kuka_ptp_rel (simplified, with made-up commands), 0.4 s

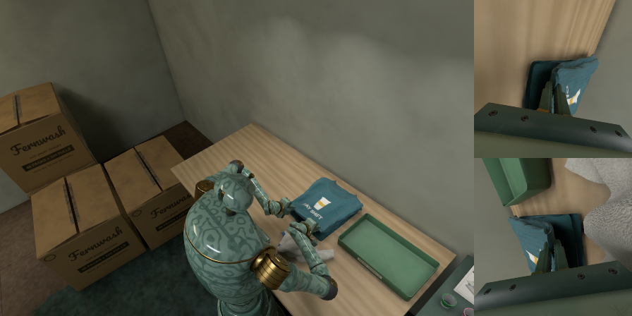R joints 43 24 -73 110 26 -101 16, 492 -66 67, 75 1 -66, -66 0 -75, 7. L joints 75 32 -111 116 37 -96 45, 484 118 67, 75 0 -66, 66 0 75, 6. Torso joints 345. Base. Camera -204 -649 1428, 34 66 -67, 81 -57 -14

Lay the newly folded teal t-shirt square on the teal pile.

R: PTP_REL {A1 -0.08, A2 -0.03, A3 -0.01, A4 0.05, A5 -0.11, A6 -0.06, A7 0.05}
R: GRIP(23.5)
L: PTP_REL {A1 -0.22, A2 -0.27, A3 -0.01, A4 -0.03, A5 -0.15, A6 -0.77, A7 0.26}
L: GRIP(26.2)
